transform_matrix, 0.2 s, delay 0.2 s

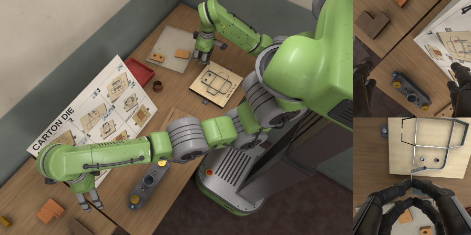R 408 -89 80, 1 1 -100, -10 100 1, 0, tips 18 -5 146, 18 5 146, -18 6 145, -18 -4 146. L 401 580 165, 0 0 -100, 71 -71 0, 126, tips 18 74 147, 18 -74 147, -18 -74 147, -18 74 147. Base. Camera 95 561 979, 25 -35 -90, -82 -57 0
right matrix: -0.995 -0.096 0.010 0.408 -0.096 0.995 0.008 -0.089 -0.011 0.007 -1.000 0.080; gripper: 0.000; thumb: 0.018 -0.005 0.146; index: 0.018 0.005 0.146; middle: -0.018 0.006 0.145; ring: -0.018 -0.004 0.146
left matrix: 0.707 0.708 -0.003 0.401 0.708 -0.707 -0.001 0.580 -0.003 -0.001 -1.000 0.165; gripper: 0.126; thumb: 0.018 0.074 0.147; index: 0.018 -0.074 0.147; middle: -0.018 -0.074 0.147; ring: -0.018 0.074 0.147
base: 0.000 0.000 0.000

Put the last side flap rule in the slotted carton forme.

right matrix: -1.000 -0.009 0.000 0.328 -0.009 1.000 0.003 -0.114 0.000 0.003 -1.000 0.065; thumb: 0.018 0.017 0.132; index: 0.018 -0.029 0.122; middle: -0.018 -0.026 0.124; ring: -0.018 0.029 0.122
left matrix: 0.707 0.707 -0.003 0.401 0.707 -0.707 -0.001 0.580 -0.003 -0.002 -1.000 0.164
